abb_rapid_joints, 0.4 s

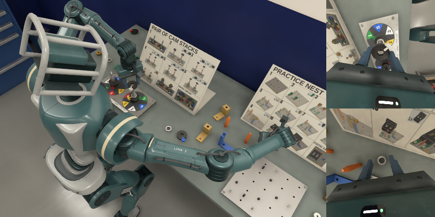R joints 93 68 -108 50 -58 64 -56, 533 -583 46, 37 21 -90, 49 -87 0, 47. L joints 114 24 -99 120 110 -81 -23, 324 40 149, 0 0 -100, -90 43 0, 49. Torso joints 329. Base. Camera -177 -596 1038, 44 39 -81, 66 -75 0
T_ROB_R: MoveAbsJ [93.5,68.3,-108.3,50.0,-57.8,63.7,-55.7], vmax, fine, tool0;
T_ROB_R: g_MoveTo 46.8;
T_ROB_L: MoveAbsJ [114.2,23.9,-98.9,119.6,109.8,-80.6,-23.0], vmax, fine, tool0;
T_ROB_L: g_MoveTo 48.9;
Set_torso [328.9];
Set_base [0.0,0.0,0.0];

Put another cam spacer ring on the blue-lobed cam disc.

T_ROB_R: MoveAbsJ [93.5,68.3,-108.3,50.0,-57.8,63.7,-55.6], vmax, fine, tool0;
T_ROB_L: MoveAbsJ [111.8,23.4,-101.0,120.5,106.3,-78.6,-21.9], vmax, fine, tool0;
T_ROB_L: g_MoveTo 39.1;
Set_base [0.1,-0.1,0.0];
